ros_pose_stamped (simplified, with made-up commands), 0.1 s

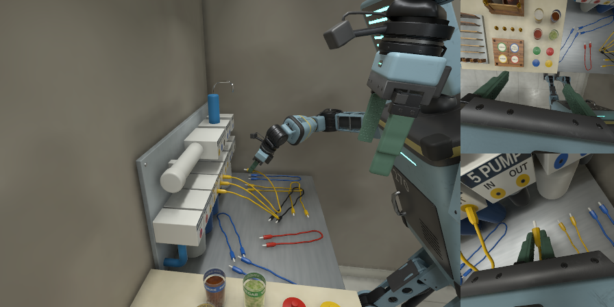R 576 -384 174, 53 -13 -84, -24 -97 0, 13. L 355 331 561, 13 -2 -99, -17 -99 0, 110. Base. Camera 496 688 693, 15 -91 -38, -99 -15 -3
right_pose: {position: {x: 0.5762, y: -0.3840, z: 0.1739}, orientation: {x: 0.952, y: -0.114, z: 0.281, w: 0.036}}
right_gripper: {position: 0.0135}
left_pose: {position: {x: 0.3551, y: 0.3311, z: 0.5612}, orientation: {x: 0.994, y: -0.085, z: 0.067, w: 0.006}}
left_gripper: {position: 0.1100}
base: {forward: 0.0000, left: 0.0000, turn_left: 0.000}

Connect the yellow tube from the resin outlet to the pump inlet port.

right_pose: {position: {x: 0.6021, y: -0.3581, z: 0.1859}, orientation: {x: 0.959, y: -0.022, z: 0.283, w: 0.009}}
right_gripper: {position: 0.0002}
left_pose: {position: {x: 0.3553, y: 0.3312, z: 0.5611}, orientation: {x: 0.994, y: -0.085, z: 0.067, w: 0.006}}
base: {forward: -0.0001, left: 0.0000, turn_left: 0.000}
